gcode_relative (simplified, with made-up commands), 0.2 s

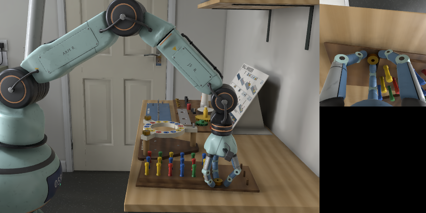R 553 -81 24, 0 0 -100, -89 45 0, 33, tips 0 -24 146, 21 12 147, -21 13 147. Base. Camera 350 -990 485, 2 97 -25, 100 -2 2

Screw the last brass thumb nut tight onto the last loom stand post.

G91 G1 X0.0 Y0.0 Z0.0 A0.0 B0.0 C0.0 S24.9
M100 (thumb) 0.0 3.4 0.0
M100 (index) -2.9 -1.7 0.1
M100 (middle) 2.3 -1.7 0.1
